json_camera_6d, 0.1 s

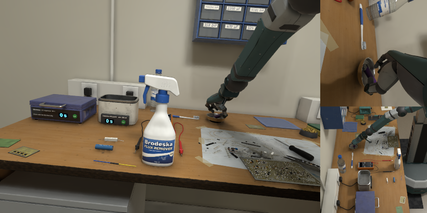R 269 38 878, 33 76 57, -55 -34 77, 20, tips 17 22 107, 17 72 108, 6 43 72. Camera 259, 7 -97 -24
{"arm": {"position": [0.269, 0.038, 0.878], "rotation": [-0.769, 0.563, -0.303, -0.548, -0.336, 0.766], "gripper": 0.020, "thumb": [0.017, 0.022, 0.107], "index": [0.017, 0.072, 0.108], "middle": [0.006, 0.043, 0.072]}}

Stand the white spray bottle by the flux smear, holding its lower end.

{"arm": {"position": [0.267, 0.029, 0.875], "rotation": [-0.773, 0.557, -0.302, -0.546, -0.343, 0.765], "gripper": 0.021, "thumb": [0.017, 0.022, 0.106], "index": [0.017, 0.072, 0.108], "middle": [0.006, 0.044, 0.074]}}
